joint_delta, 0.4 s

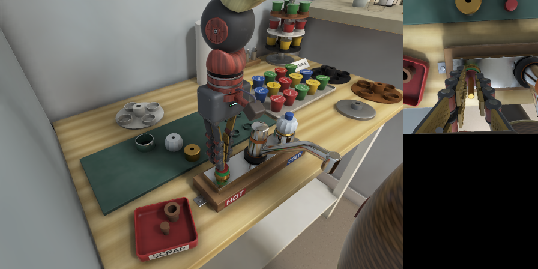R joints -25 10 41 102 0 26 25, 453 195 107, 0 0 -100, -2 -100 0, 14. Torso joints 414. Camera 174 451 471, 63 -46 -62, -60 -80 -2

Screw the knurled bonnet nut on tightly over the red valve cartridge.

R501497499502500502489512
